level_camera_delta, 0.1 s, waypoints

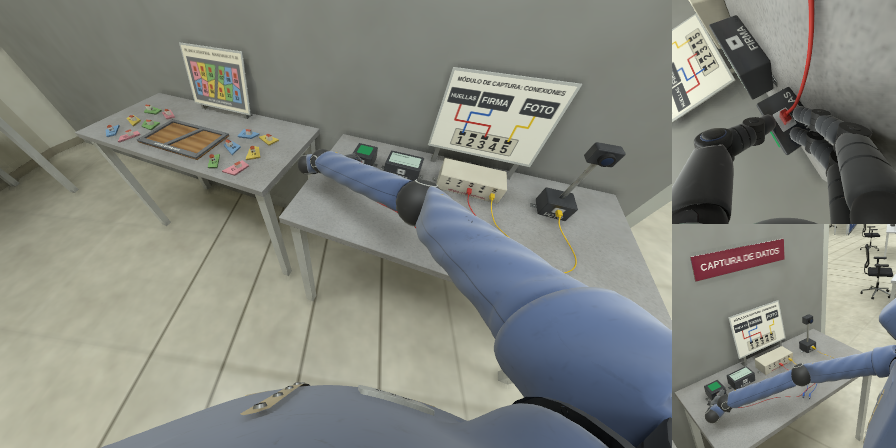R 87 685 941, 78 35 52, -53 82 23, 20, tips 0 -23 177, 15 21 178, -15 20 178. Base. Camera 740, 0 77 64, 100 0 0

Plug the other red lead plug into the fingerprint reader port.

R489499500499500501503t500499500i500501500m500502500 B500499500
